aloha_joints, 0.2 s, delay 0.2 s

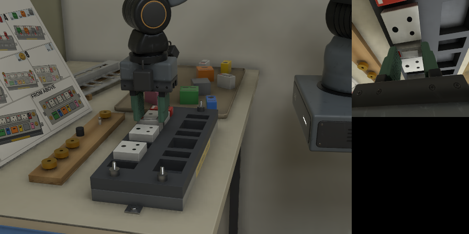R joints -31 38 91 1 52 127, 489 261 74, -1 0 -100, -99 12 1, 37. Torso joints 475. Base. Camera 346 1098 381, 11 -93 -35, -99 -11 -1
[-0.542, 0.660, 1.589, 0.010, 0.906, 2.224, 0.39, 0.475, 0.000, 0.000, 0.000]

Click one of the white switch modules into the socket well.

[-0.542, 0.687, 1.585, 0.004, 0.880, 2.227, 0.38, 0.475, 0.000, 0.000, -0.001]
